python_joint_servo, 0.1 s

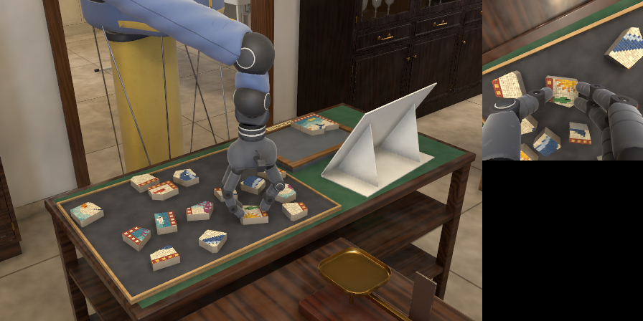R joints 86 55 -106 65 -71 5 -123, 832 -658 46, 0 0 -100, -71 -70 0, 38, tips 0 -29 177, 15 32 178, -15 32 178. Torso joints 775. Camera 1422 -1536 710, -51 73 -46, 82 57 -2
arm.servo_j([1.493, 0.955, -1.846, 1.131, -1.244, 0.092, -2.153])
arm.gripper.move(0.038)
arm.move_thumb(0.000, -0.029, 0.177)
arm.move_index(0.015, 0.032, 0.178)
arm.move_middle(-0.015, 0.032, 0.178)
torso.move(0.775)

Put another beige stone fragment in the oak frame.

arm.servo_j([1.490, 0.955, -1.847, 1.130, -1.243, 0.091, -2.154])
arm.gripper.move(0.023)
arm.move_thumb(0.000, -0.016, 0.173)
arm.move_index(0.015, 0.023, 0.176)
arm.move_middle(-0.015, 0.021, 0.175)
